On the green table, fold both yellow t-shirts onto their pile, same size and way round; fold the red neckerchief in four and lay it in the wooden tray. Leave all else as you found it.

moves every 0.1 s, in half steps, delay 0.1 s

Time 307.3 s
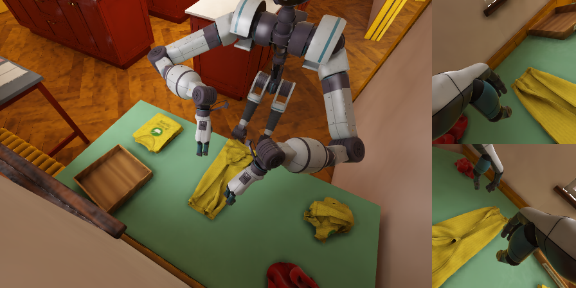C554 R491705393499600501483500401038t521529654i530587655m506587654e428665514 L525707336500600500576500565038t521471653i530413654m506413655e651688381

B480475501
B476469501
B474465501
B472463500
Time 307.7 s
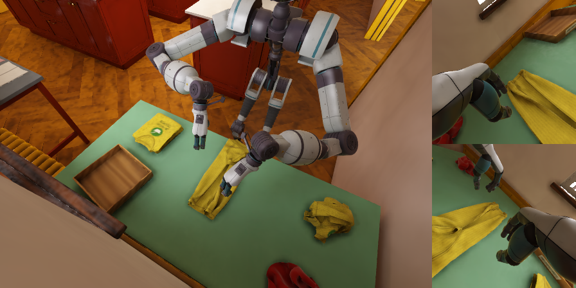C554 R486704405499600500483500401038t521529654i530587655m506587654e422665527 L520707349499600500576500566038t521471653i530413654m506413655e645688395

B471462501
B471462501
B472463501
B474466500
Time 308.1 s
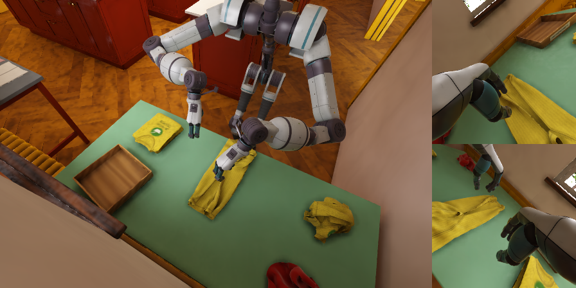C554 R479704423499600500484500401038t521529654i530587655m506587654e415665544 L513707366500600500575500566038t521471653i530413654m506413655e638688412

B477470500
B481475500
B485481501
B490487501
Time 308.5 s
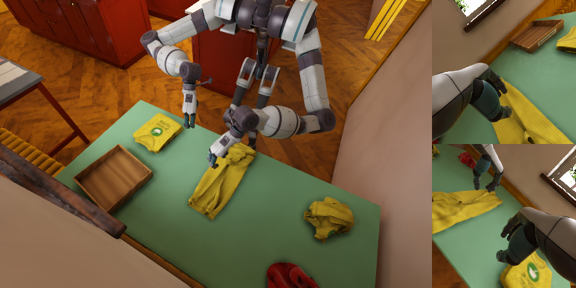C554 R473704437500600500484500401038t521529654i530587655m506587654e410665556 L507707380500600500575500566038t521471653i530413654m506413655e633688425

B495493500
hold
hold
hold
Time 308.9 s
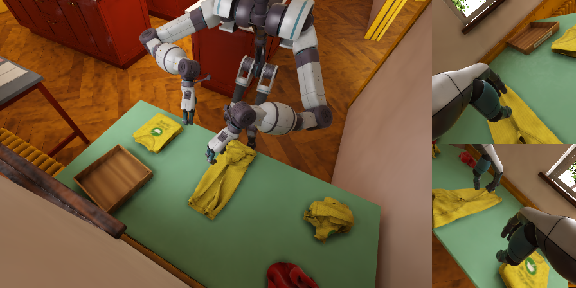C554 R472704439499600500484500401038t521529654i530587655m506587654e409665558 L506707383500600500575500566038t521471653i530413654m506413655e632688426

hold
hold
hold
hold
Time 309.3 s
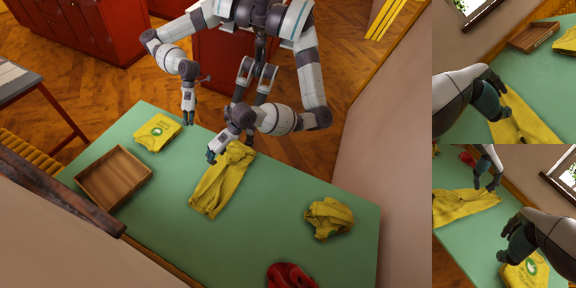C554 R472704439499600500484500401038t521529654i530587655m506587654e409665558 L506707383500600500575500566038t521471653i530413654m506413655e632688426

hold
R516502495502500500500 L516500501502502498500
R535504489504498500500 L534500503
R559508481506496499500 L557502505504504496500
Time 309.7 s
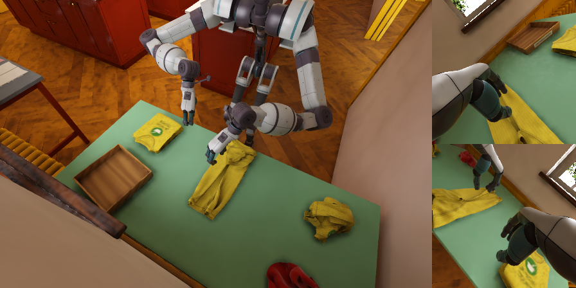C554 R473705439500600501484501401038t521529654i530587655m506587654e410666555 L507707383501600500576499565038t521471653i530413654m506413655e635688427

R572512476508496499500 L571506508505504493500
R580516475510496499500 L575506511507504491500
R576518475510494499500e531518423 L573508514507506491500
R572520478510494499500e532514429 L570510516507506491500
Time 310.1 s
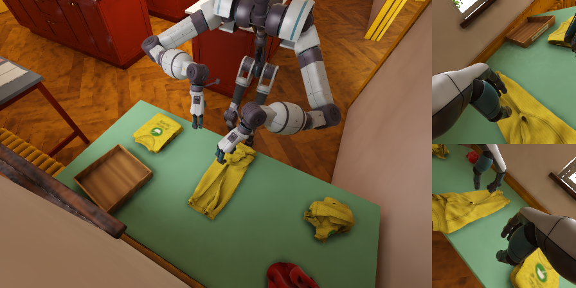C554 R488707434500600507487507401038t521529654i530587655m506587654e416671540 L521708385505600503577494563038t521471653i530413654m506413655e646685429

R568522478510496499500e534516433 L570512518507506491500
R568522478510496497500e537518437 L566510520507504491500
R567524480510496497500 L566514522507504491500
R563524480508496499500 L562518523507506491500
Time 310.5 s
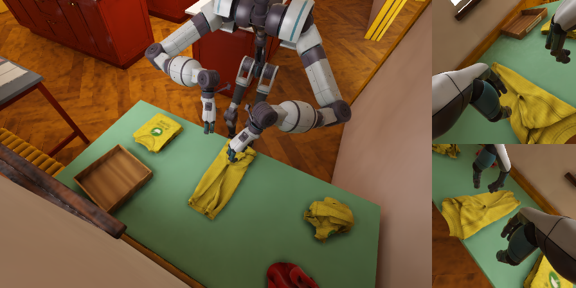C554 R501712430501599514490514401038t521529654i530587655m506587654e423674528 L535710389511599507579487560038t521471653i530413654m506413655e658682432

R561526481508496499500 L558520525507504493500
R557530483508498499500 L557526527505502493500
R555532483508500499500 L555534529505500493500
R551534485506500499500 L553542531505500493500
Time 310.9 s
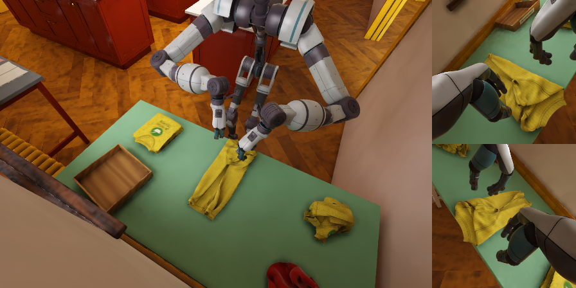C554 R513717427502598520492520402038t521529654i530587655m506587654e431678518 L547715394515598511580481557038t521471653i530413654m506413655e668680436

R549536486506500499500e535516467 L551548532505500493500
R539530489e528510473 L541542529
R527522492504500500500 L530532521504500496500
R514514497 L515518513
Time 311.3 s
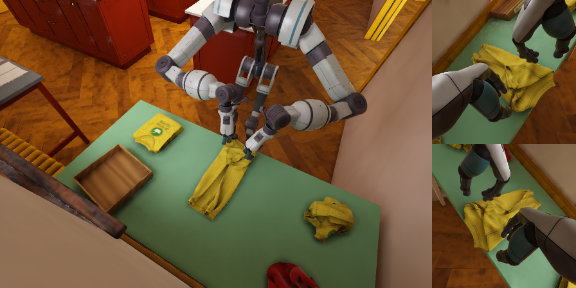C554 R522723424502597523492523403038t521529654i530587655m506587654e437681512 L557723400519597513579477557038t521471653i530413654m506413655e676679441

L504506504
hold
hold
hold
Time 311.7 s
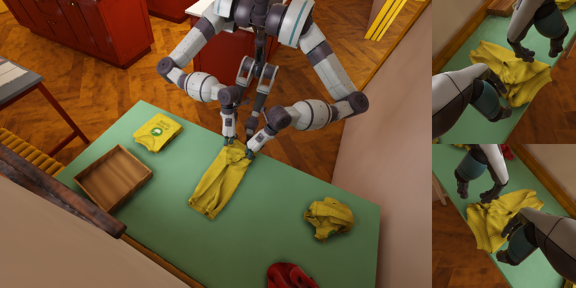C554 R523725424502597524492525403038t521529654i530587655m506587654e437681512 L558725401520597514579476556038t521471653i530413654m506413655e677679441

R504508500 L502508504
R506518501 L503516508
R508524501 L503522510
R508522501 L503520508
